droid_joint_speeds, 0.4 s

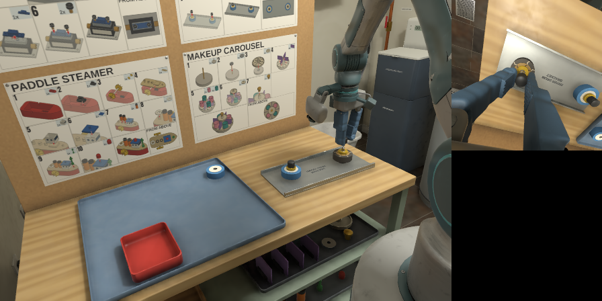R joints 39 43 94 0 43 -31, 492 -378 84, 0 -1 -100, 14 99 -1, 20. Torso joints 244. Camera -20 404 528, 73 -51 -46, -60 -80 -8

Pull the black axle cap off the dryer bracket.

[-0.01, 0.01, -0.14, 0.00, 0.13, 0.01, 0.87, 0.000]
